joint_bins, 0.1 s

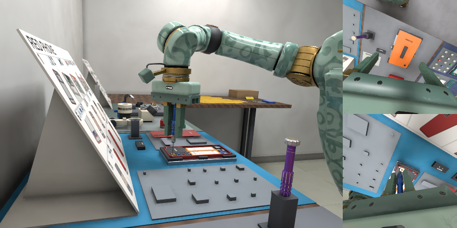R joints 131 45 -114 99 -105 95 -9, 568 -245 77, 0 0 -100, 51 -86 -1, 19. L joints 138 44 -95 97 159 -128 101, 535 225 234, 0 0 -100, 0 100 0, 110. Torso joints 142. Base. Camera 807 268 221, -40 -90 -18, -91 40 5

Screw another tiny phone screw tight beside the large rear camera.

129 127 126 128 129 127 83 45 128 128 128 128 128 128 128 255 128 128 128 128
